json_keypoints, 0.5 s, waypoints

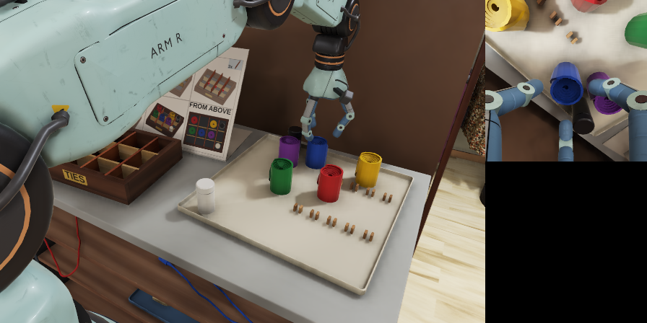R 691 -43 99, 0 0 -100, -24 97 0, 60, tips 0 -38 147, 33 19 146, -34 19 147. Base. Camera -65 -249 488, 75 40 -53, 48 -88 1
{"arm": {"points": [691.3, -43.4, 219.4, 701.2, -82.4, 99.4, 681.7, -4.4, 99.5], "thumb": [0.0, -38.3, 146.7], "index": [32.9, 18.8, 146.4], "middle": [-33.6, 18.9, 146.6]}, "base": [0.0, 0.0, 0.000]}

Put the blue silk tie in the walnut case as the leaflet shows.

{"arm": {"points": [691.5, -43.6, 185.1, 701.5, -82.5, 65.0, 681.5, -4.5, 65.1], "thumb": [0.0, -38.4, 146.6], "index": [33.6, 19.0, 146.1], "middle": [-33.7, 18.9, 146.5]}, "base": [-0.1, -0.1, 0.000]}
